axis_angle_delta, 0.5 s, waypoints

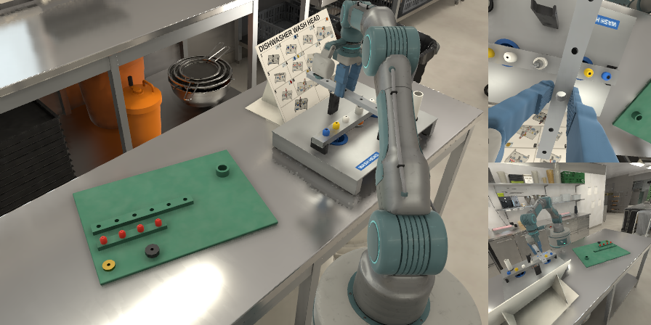R 670 -283 207, -2 6 -100, -25 97 6, 28. Base. Camera -420 552 1041, 70 -32 -64, -42 -91 1

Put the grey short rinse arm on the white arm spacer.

position: 0.0 -3.2 -0.1; rotation: -0.13 -0.02 0.99 4.9; gripper: 0.0
base: 0.0 0.0 0.0
